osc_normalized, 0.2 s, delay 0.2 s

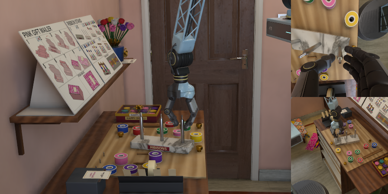R 592 69 140, 0 0 -100, -95 30 0, 25, tips 0 -25 176, 30 23 178, 0 23 178, -30 24 178. Camera 799 1703 680, -3 -97 -25, -100 5 -4

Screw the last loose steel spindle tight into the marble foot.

[-0.027, 0.008, -0.001, -0.006, -0.004, 0.515, 0.66, 0.000, 0.000, 0.000, 0.000, 0.000, 0.000, 0.000, 0.000, 0.000, 0.000, 0.000, 0.000]
